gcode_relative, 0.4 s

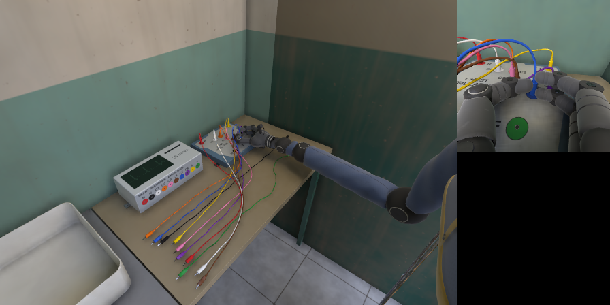R 938 -479 56, 99 -6 -14, -6 -100 2, 3, tips 0 -13 159, 15 11 159, -15 13 161. Base. Camera 309 452 778, 48 -64 -60, -81 -59 -2

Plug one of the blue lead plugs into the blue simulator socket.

G91 G1 X0.0 Y0.0 Z0.0 A0.0 B0.0 C0.0 S17.7
M100 (thumb) 0.0 -13.5 4.4
M100 (index) 0.0 10.5 3.2
M100 (middle) 0.0 12.1 3.2
